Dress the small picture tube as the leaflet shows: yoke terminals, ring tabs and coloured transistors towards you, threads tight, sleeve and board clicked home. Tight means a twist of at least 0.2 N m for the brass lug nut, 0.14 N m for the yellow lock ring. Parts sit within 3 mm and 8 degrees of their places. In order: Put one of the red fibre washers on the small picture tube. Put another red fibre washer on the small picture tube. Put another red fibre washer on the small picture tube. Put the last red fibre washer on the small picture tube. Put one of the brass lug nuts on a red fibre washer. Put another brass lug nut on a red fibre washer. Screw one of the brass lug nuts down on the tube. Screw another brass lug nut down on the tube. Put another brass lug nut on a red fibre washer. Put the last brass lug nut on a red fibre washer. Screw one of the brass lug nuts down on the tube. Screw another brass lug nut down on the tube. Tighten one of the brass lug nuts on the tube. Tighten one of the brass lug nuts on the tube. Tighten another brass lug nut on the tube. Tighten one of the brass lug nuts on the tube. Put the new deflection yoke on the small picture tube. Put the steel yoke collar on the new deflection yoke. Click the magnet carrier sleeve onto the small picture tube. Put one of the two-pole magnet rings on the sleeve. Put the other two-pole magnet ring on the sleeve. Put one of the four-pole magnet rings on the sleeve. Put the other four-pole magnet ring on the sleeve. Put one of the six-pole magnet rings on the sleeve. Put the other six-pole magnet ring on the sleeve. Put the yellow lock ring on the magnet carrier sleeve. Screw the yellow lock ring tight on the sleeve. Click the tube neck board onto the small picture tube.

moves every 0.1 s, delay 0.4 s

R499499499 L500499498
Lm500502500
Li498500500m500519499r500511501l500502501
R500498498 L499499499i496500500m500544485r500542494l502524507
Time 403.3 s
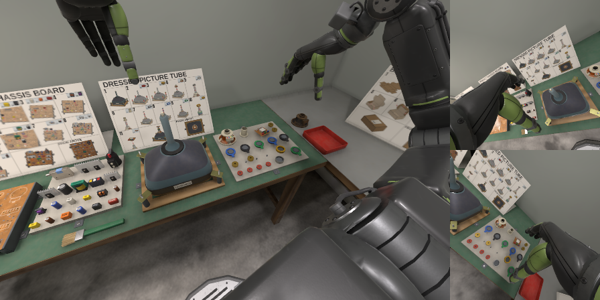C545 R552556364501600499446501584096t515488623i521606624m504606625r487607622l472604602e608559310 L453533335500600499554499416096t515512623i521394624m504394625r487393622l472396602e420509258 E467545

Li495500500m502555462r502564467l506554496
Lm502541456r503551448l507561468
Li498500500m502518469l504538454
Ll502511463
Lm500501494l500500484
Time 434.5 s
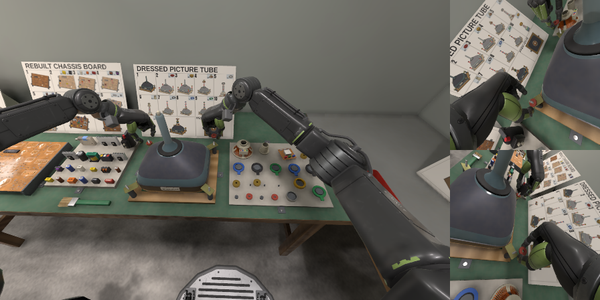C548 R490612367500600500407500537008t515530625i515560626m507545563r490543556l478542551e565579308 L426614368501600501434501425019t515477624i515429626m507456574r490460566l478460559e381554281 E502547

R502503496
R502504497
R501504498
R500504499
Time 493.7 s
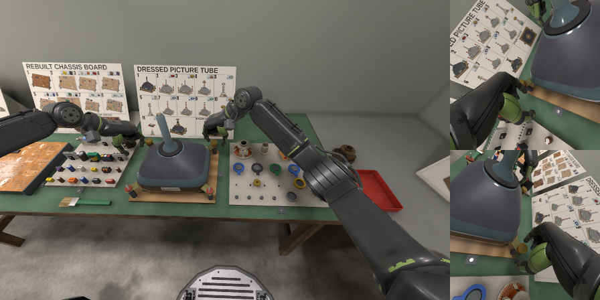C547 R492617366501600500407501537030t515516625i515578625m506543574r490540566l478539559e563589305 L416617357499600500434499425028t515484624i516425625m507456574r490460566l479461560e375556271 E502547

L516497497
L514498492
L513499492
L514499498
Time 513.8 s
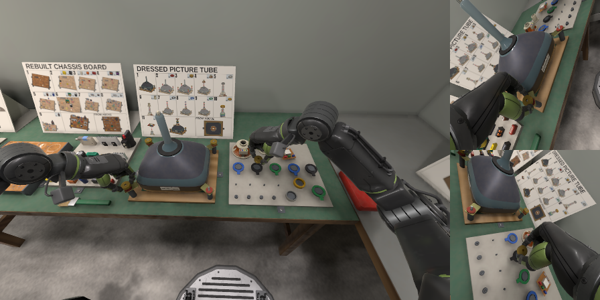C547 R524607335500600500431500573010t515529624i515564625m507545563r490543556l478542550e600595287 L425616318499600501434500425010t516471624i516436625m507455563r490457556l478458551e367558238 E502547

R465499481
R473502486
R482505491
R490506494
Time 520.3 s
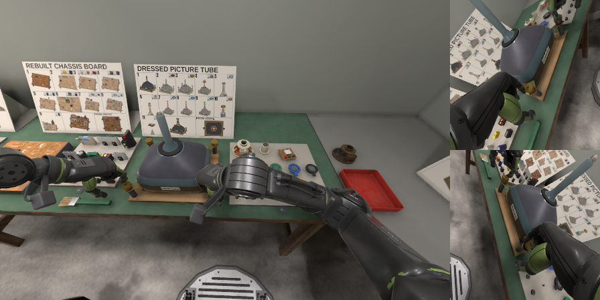C547 R490616309500600500431500572029t515516624i517575626m507544574r490540566l478539560e574605293 L418616315499600501434500425029t515484624i514424625m507457574r490460566l479461560e368558232 E502547

R513500480i500486500 L484500481i502516499
R502499478i502484500 L479500492i500520499
R486499484i502490500 L479500512i498516498
R480500497i501500500 L491500523i498501500
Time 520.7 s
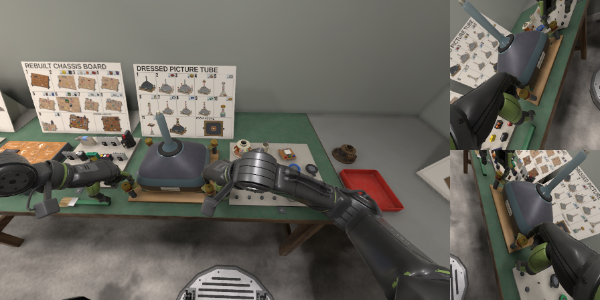C548 R495616311500600501431499573036t515516624i513589625m507544574r490540566l478539560e579604291 L422616310499600502434501425036t515485624i515411625m507457574r490460566l479461560e367558228 E502547

R482500510i501504500 L505500522i498495501
R491500515 L515499513
R500500514 L518498503i500496501
R507499513i499504501 L517498494
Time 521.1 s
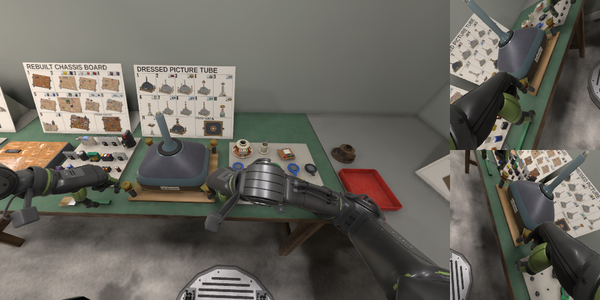C547 R495616305500600501432499573028t515516624i514574625m507544574r490540566l478539560e578606292 L415616310499600502434501425027t515485624i517428624m507457574r490460566l479461560e368559225 E502547

R513499512i498504501 L516499488i502498500
R517499506 L510500484
R518500496i497495500 L501500482i503509500
R516500487i498490500 L492499481i503512500
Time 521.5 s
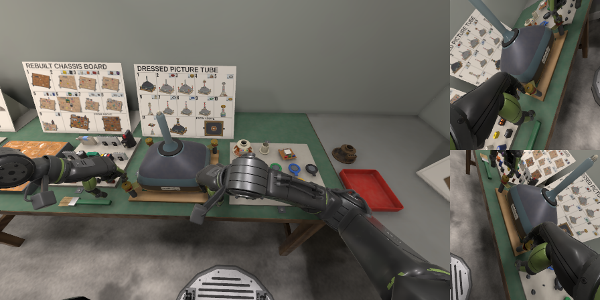C547 R491616310500600500431500572029t515516624i517576625m507544574r490540566l478539560e575605293 L419616315499600502434500425030t515484624i513421626m507457574r490460566l479461560e368558232 E502547

R513500480i500486500 L484500482i502516500e504505474
R502500478i503484499 L479500493i500519499
R486500483i502489499 L479499512i498514498
R480500497i501499500 L491500522i498500500
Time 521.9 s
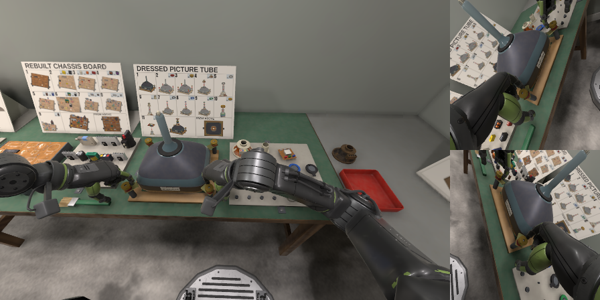C548 R495616312500600501431499573036t515516624i514589626m507544574r490540566l478539560e579605291 L422616310499600502434501425036t515485624i515411625m507457574r490460566l479461560e367558228 E502547

R483500509i500504501 L506500522i498495501
R491499515 L515499513i499493501
R500499515i500503500 L517498503
R507499513 L517498494
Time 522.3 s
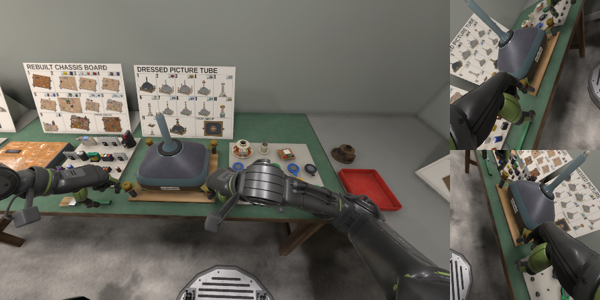C547 R495617305500600501432499573028t515516624i515574625m507544574r490540566l478539560e578607291 L415616310499600502434501425027t515485624i517429625m507457574r490460566l479461560e368560225 E502547

R513499512i498504500 L516499488i501498500
R517499506 L511500483
R518500496i498495499 L502499481i503508500
R516500487i499491499 L492499481i503512500
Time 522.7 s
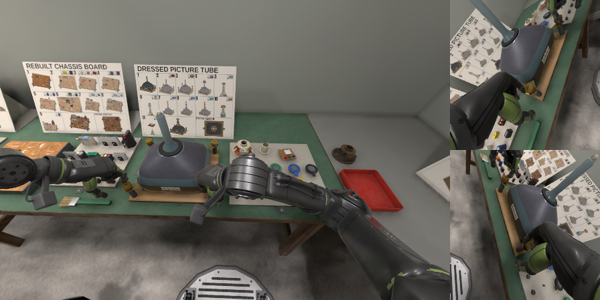C547 R490617309500600500431500572028t515516624i516575626m507544574r490540566l478539560e574606293 L418617315499600501434500425029t515484624i514423625m507457574r490460566l479461560e368558232 E502547

R513500480i501486500 L483500482i502516500
R502499478i503484500 L479500493i500519500
R486499482i503487500e487501505 L479500512i498515499
R480500496i501499500 L490500522i498501500
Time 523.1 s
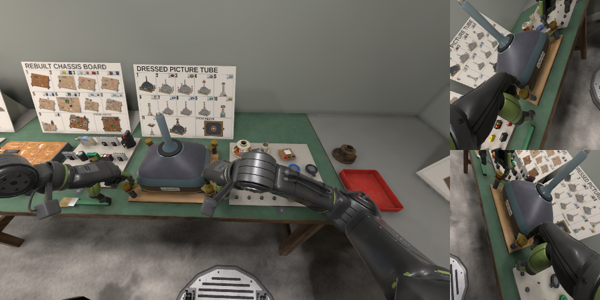C548 R496617311500600501432499573036t515516624i513589625m507544574r490540566l478539560e580605290 L422616309499600502434501425036t515485624i515410625m507457574r490460566l479461560e367559226 E502547

R483500510i500504500 L505500522i498495500
R491500515 L516499513
R500499515 L518498502i500496500
R507499514i499505501 L516498494
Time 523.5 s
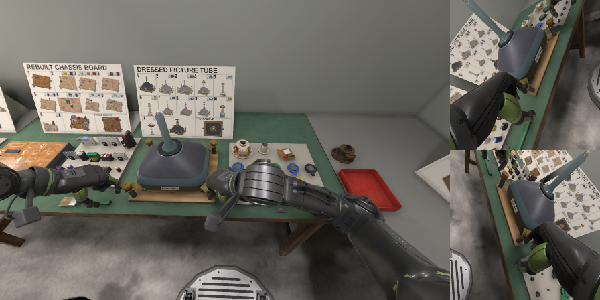C547 R495617305500600501432499573028t515516624i515573625m507544574r490540566l478539560e578606292 L415616310499600502433501425027t515485624i517428625m507457574r490460566l479461560e368559225 E502547

R513499512i498505501 L516499488i502498500
R517499506 L511500484i503503500
R518500496i497495500 L502500481i503508500e502505480
R516500487i498491500 L492500481i502512500
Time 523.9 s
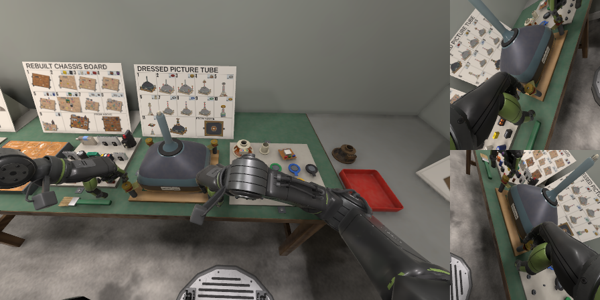C547 R490617309500600500431500572028t515516624i517574625m507544574r490540566l478539560e575605293 L418617315499600501434500425029t515484624i513423625m507457574r490460566l479461560e368558232 E502547

R513500480i500487500 L484500482i501516500
R502500478i502485500 L479500493i500519500
R486500483i502489499 L478499511i498515499
R480500497i501498500 L490500522i499501500
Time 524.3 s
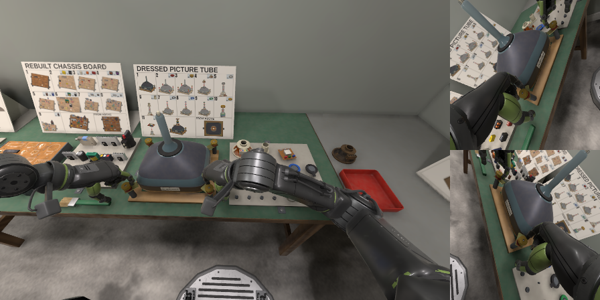C548 R495617312500600501431499573035t515516624i514588625m507544574r490540566l478539560e579604291 L422616310499600502434501425036t515485624i515411625m507457574r490460566l479461560e367558228 E502547

R483500509i501503500 L505500522i498495500
R491499515 L516499513i499493500
R500499515 L518498502
R507499513i499504500 L517499494
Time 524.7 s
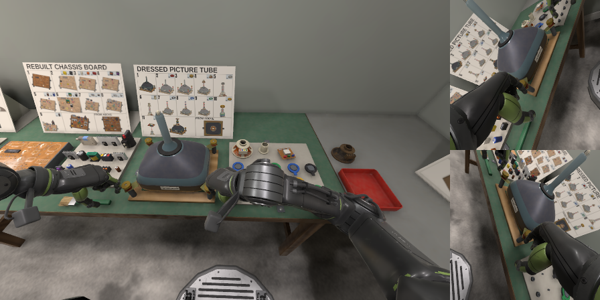C547 R495617305500600501432499573029t515516624i514575625m507544574r490540566l478539560e578606292 L415616310499600502433501425027t515485624i516429625m507457574r490460566l479461560e368559225 E502547

R513499511i498505500 L516499488i502498501
R517499506 L511499484
R518500497i497495500 L501499482i503509501
R516500487i498490500 L492500481i502512500
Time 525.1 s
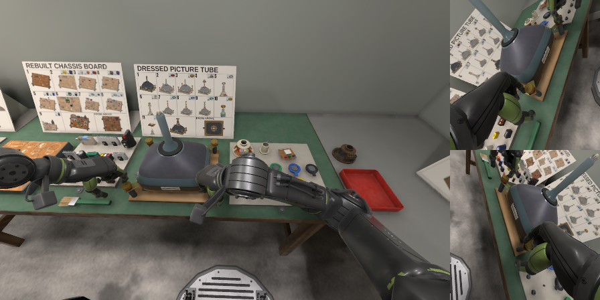C547 R490617309500600500431500572028t515516624i517574625m507544574r490540566l478539560e575605293 L418616315499600501434500425029t515484624i514423625m507457574r490460566l479461560e368558232 E502547

R514500480i500486500 L484500482i501515500e504505474
R502499479i503484500 L479500493i500519499
R486499484i502489499 L479500512i498514498
R480500496i501500500 L490501522i499500500
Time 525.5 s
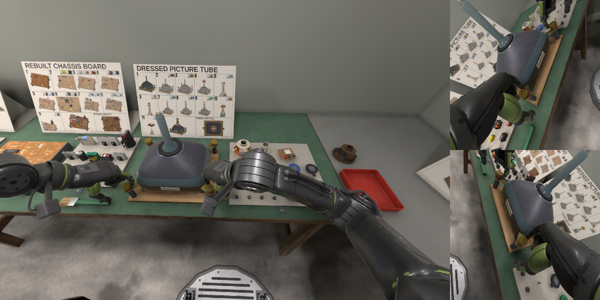C548 R495617312500600501431499573036t515516624i514589625m507544574r490540566l478539560e579605291 L422616310499600502434501425035t515485624i515411626m507457574r490460566l479461560e367558228 E502547

R482500509i500504500 L505499522i499495500
R491500515 L515498513i499493501
R500499515 L518498503
R504499516i499504501 L519499499
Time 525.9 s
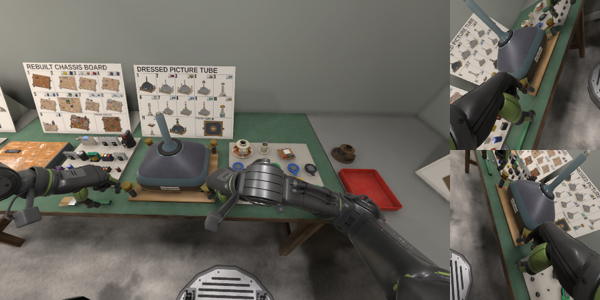C547 R495617306500600501431499573028t515516624i515574625m507544574r490540566l478539560e579606292 L415617310499600502434501425027t515485624i516429625m507457574r490460566l479461560e368560225 E502547

R502499518i498504501 L520499501i501498500
R501499515 L516500502i502501500
Ri499499500 Li501501500
Ri500499500 L501499499i500501500
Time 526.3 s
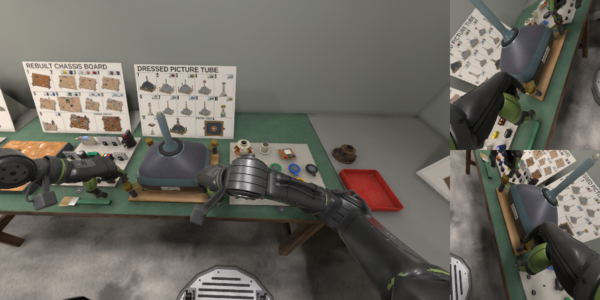C547 R490617309500600500431500572029t515516624i516575625m507544574r490540566l478539560e575606293 L418617315499600501434500425029t515484624i514423625m507457574r490460566l479461560e368558232 E502547

R500499499 Li500501500
Ri501499500
R503499497 L499499498
R506499493 L495498494
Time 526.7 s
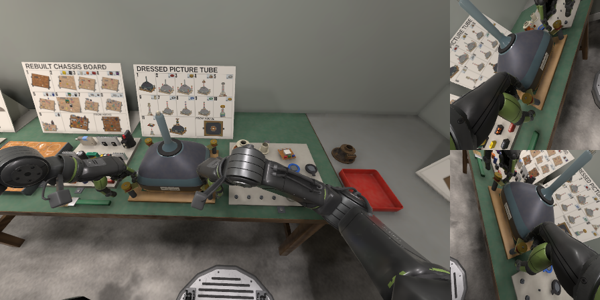C547 R490617315500600500431500573031t515516624i514579626m507544574r490540566l478539560e574604294 L424617316499600501434500425031t515485624i515421625m507457574r490460566l479461560e367558236 E502547

R509499493 L495497490
R511499498 L499498488
R513499500i500496499 L500499486i500505500
R513499499i500493499 L497499484i501509500
